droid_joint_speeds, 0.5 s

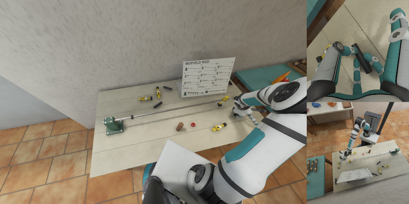R joints 10 34 110 106 -26 110, 644 -206 861, 35 -49 -80, -46 65 -60, 23, tips 0 -15 142, 98 -32 140, 16 15 144, -15 15 145, -98 -32 140. Torso joints 630. Base. Camera 5 220 1564, 48 26 -84, 48 -88 0

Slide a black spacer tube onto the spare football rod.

[-0.13, -0.16, -0.26, 0.83, -0.15, -0.83, 0.95, 0.000, 0.000, 0.000, -0.011, 0.003, 0.006, 0.000, 0.000, 0.000, 0.000, 0.000, 0.000, 0.011, 0.003, 0.006, 0.000, 0.000, 0.000, 0.000]
